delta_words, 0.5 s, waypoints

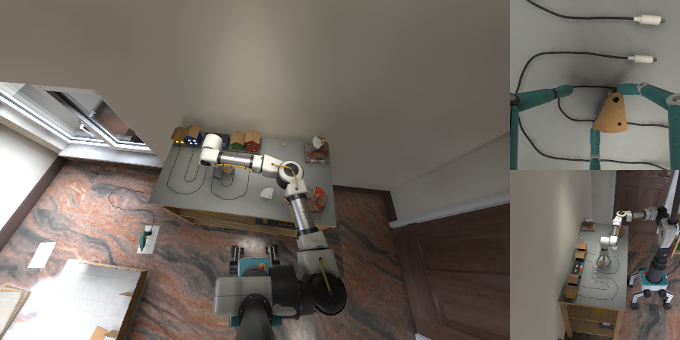R -190 921 458, 1 100 0, 55 0 84, 75, tips 0 -43 200, 38 22 199, -39 23 200. Base. Camera 966, 0 89 46, 100 0 0

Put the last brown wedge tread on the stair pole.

R right 65 up 19 away 9 ccw 44 close 16t500500500i495499499m507498500 B500500500
